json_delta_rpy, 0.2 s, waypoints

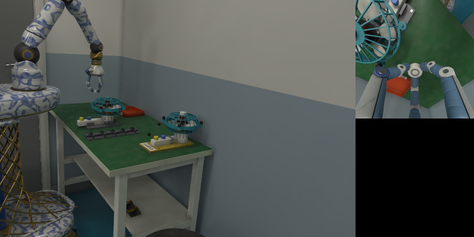R 443 -47 179, 1 0 -100, 21 98 0, 26, tips 0 -20 146, 19 10 146, -19 11 146. Base. Camera -667 -1376 509, 81 53 -27, 57 -82 9

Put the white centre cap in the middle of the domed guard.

{"arm": {"position": {"x": -14.3, "y": -54.1, "z": 16.8}, "rotation": {"roll": -0.1, "pitch": 0.4, "yaw": -0.4}, "grip": 0.08, "thumb": {"thumb_x": 0.0, "thumb_y": 7.0, "thumb_z": -3.1}, "index": {"index_x": -11.4, "index_y": -6.2, "index_z": -4.9}, "middle": {"middle_x": 10.4, "middle_y": -5.5, "middle_z": -4.9}}, "base": {"forward": 0.1, "left": 0.1, "turn_left": 0.0}}
